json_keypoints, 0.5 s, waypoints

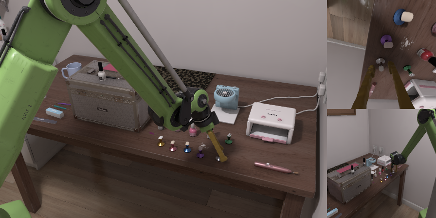R 787 194 771, 39 -12 -91, 29 96 0, 40. Camera 298 -545 1507, 30 79 -53, 93 -38 -4
{"arm": {"points": [739.9, 207.8, 880.2, 777.9, 164.9, 770.6, 795.4, 222.3, 770.6]}}

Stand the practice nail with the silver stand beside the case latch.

{"arm": {"points": [740.1, 208.9, 880.0, 783.8, 184.4, 770.5, 789.7, 203.6, 770.4]}}
